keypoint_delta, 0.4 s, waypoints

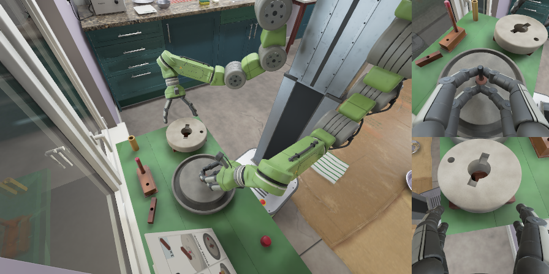R -113 619 651, 20 82 -54, -94 0 -34, 126, tips 18 -74 147, 18 74 147, -18 74 147, -18 -74 147. L 15 578 318, -61 69 40, 56 2 83, 2, tips 19 9 146, 18 -9 147, -18 -4 145, -18 5 145. Base. Camera 672, 1 76 65, 100 -1 0

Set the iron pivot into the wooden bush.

R500500500 L501526500500501495505501503t500471482i500544467m500537471r500462471 B500500500
